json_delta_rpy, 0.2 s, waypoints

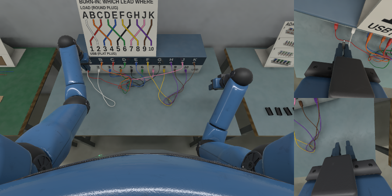R 502 -367 161, 38 0 -93, 0 -100 0, 21. L 661 374 135, 18 0 -98, 6 -100 2, 8. Base. Head 0 62. Camera 94 0 803, 47 0 -88, 0 -100 0

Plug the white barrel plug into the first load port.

{"right": {"position": {"x": 0.0, "y": 0.1, "z": 0.0}}, "left": {"position": {"x": 22.6, "y": -0.1, "z": -9.4}, "rotation": {"roll": 0.6, "pitch": -0.7, "yaw": -3.5}, "grip": 0.00}, "base": {"forward": -0.1, "left": 0.0, "turn_left": 0.0}, "head": {"pan": -0.1, "tilt": 0.0}}
